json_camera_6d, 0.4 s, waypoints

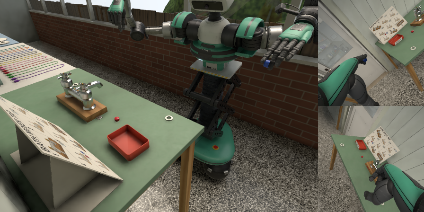R -194 -407 996, 5 82 57, -16 57 -81, 18, tips 15 24 124, 15 70 125, 6 44 74, -10 40 66, -21 39 59. L 394 -139 636, -12 88 45, 77 -21 61, 96, tips 14 36 106, 28 -137 105, 5 -124 121, -13 -131 105, -31 -125 83. Base. Camera 1380, -4 -82 -56
{"right": {"position": [-0.194, -0.407, 0.996], "rotation": [0.986, 0.054, -0.156, -0.159, 0.568, -0.807], "gripper": 0.018, "thumb": [0.015, 0.024, 0.124], "index": [0.015, 0.070, 0.125], "middle": [0.006, 0.044, 0.074], "ring": [-0.010, 0.040, 0.066], "little": [-0.021, 0.039, 0.059]}, "left": {"position": [0.394, -0.139, 0.636], "rotation": [-0.632, -0.419, 0.652, 0.766, -0.210, 0.608], "gripper": 0.096, "thumb": [0.014, 0.036, 0.106], "index": [0.028, -0.137, 0.105], "middle": [0.005, -0.124, 0.121], "ring": [-0.013, -0.131, 0.105], "little": [-0.031, -0.125, 0.083]}, "base": [0.000, 0.000, 0.000]}

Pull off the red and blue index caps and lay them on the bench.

{"right": {"position": [-0.194, -0.409, 0.995], "rotation": [0.986, 0.054, -0.155, -0.159, 0.567, -0.808], "gripper": 0.018, "thumb": [0.015, 0.024, 0.124], "index": [0.015, 0.070, 0.125], "middle": [0.006, 0.043, 0.074], "ring": [-0.010, 0.040, 0.066], "little": [-0.021, 0.039, 0.059]}, "left": {"position": [0.394, -0.140, 0.635], "rotation": [-0.633, -0.418, 0.652, 0.765, -0.207, 0.610], "gripper": 0.096, "thumb": [0.014, 0.036, 0.106], "index": [0.024, -0.136, 0.105], "middle": [0.008, -0.128, 0.120], "ring": [-0.013, -0.131, 0.105], "little": [-0.032, -0.125, 0.083]}, "base": [0.000, 0.000, 0.000]}
